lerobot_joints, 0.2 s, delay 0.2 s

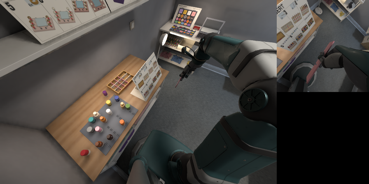R joints -23 17 93 71 27, 463 202 389, -62 4 -78, 78 -7 -62, 0, tips 40 72 99, 20 43 118, 5 40 64. Torso joints 713. Base. Head 35 58. Camera -7 213 850, 43 30 -85, 58 -82 0
{"j1.pos": -22.8, "j2.pos": 17.2, "j3.pos": 93.0, "j4.pos": 71.4, "j5.pos": 27.2, "grip.pos": 0, "thumb_x.pos": 39.7, "thumb_y.pos": 72.3, "thumb_z.pos": 98.9, "index_x.pos": 20.0, "index_y.pos": 43.5, "index_z.pos": 117.8, "middle_x.pos": 5.4, "middle_y.pos": 40.2, "middle_z.pos": 64.4, "t1.pos": 713.0, "forward.pos": 0.0, "left.pos": 0.0, "turn_left.pos": 0.0, "pan.pos": 35.3, "tilt.pos": 58.1}

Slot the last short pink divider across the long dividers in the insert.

{"j1.pos": -22.8, "j2.pos": 17.5, "j3.pos": 92.6, "j4.pos": 71.5, "j5.pos": 27.2, "grip.pos": 0, "thumb_x.pos": 36.3, "thumb_y.pos": 70.3, "thumb_z.pos": 101.1, "index_x.pos": 20.3, "index_y.pos": 46.3, "index_z.pos": 119.1, "middle_x.pos": 5.4, "middle_y.pos": 40.0, "middle_z.pos": 64.8, "t1.pos": 713.0, "forward.pos": 68.9, "left.pos": 0.0, "turn_left.pos": 0.0, "pan.pos": 35.2, "tilt.pos": 58.1}
